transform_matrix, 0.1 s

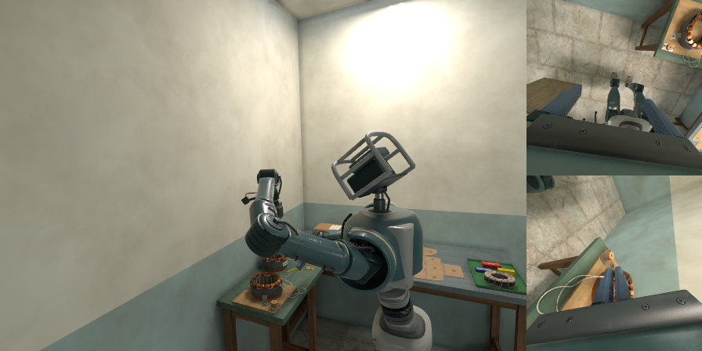R 443 -245 164, 20 84 -50, 23 46 86, 5. L 352 201 466, 0 0 -100, 0 -100 0, 110. Base. Camera -108 1031 791, 50 -86 -11, -87 -49 -5
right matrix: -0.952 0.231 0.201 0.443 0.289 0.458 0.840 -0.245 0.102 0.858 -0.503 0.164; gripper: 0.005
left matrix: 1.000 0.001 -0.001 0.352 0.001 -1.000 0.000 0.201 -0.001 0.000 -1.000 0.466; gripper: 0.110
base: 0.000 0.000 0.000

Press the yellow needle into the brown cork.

right matrix: -0.913 0.304 0.273 0.450 0.336 0.177 0.925 -0.246 0.233 0.936 -0.264 0.208; gripper: 0.000
left matrix: 1.000 0.001 0.000 0.351 0.001 -1.000 0.000 0.201 0.000 0.000 -1.000 0.466
